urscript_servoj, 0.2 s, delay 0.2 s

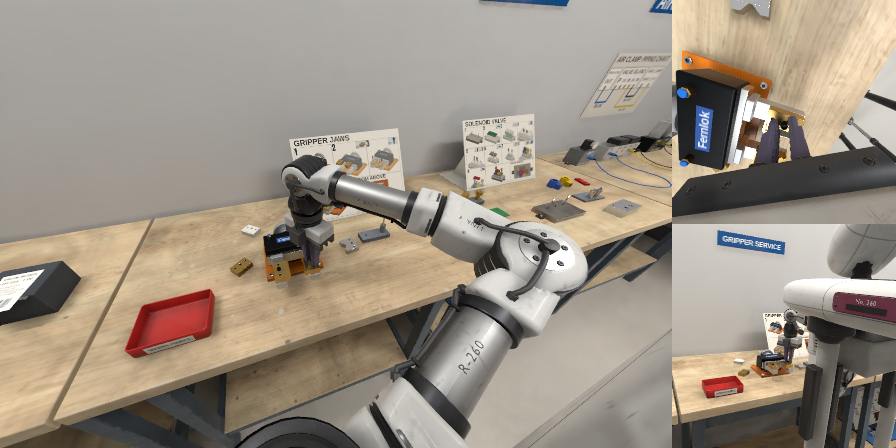R joints 79 106 -78 117 -71 93 -78, 635 -129 972, 0 0 -100, -89 -46 0, 14. Torso joints 580. Base. Camera 250 -34 1385, 73 -31 -61, -39 -92 0
servoj([1.3870, 1.8467, -1.3668, 2.0418, -1.2346, 1.6214, -1.3597])
rq_move(223)
set_torso([0.580])
set_base([0.000, 0.000, 0.0000])

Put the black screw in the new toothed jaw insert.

servoj([1.3969, 1.9054, -1.4003, 2.0387, -1.1958, 1.5657, -0.4949])
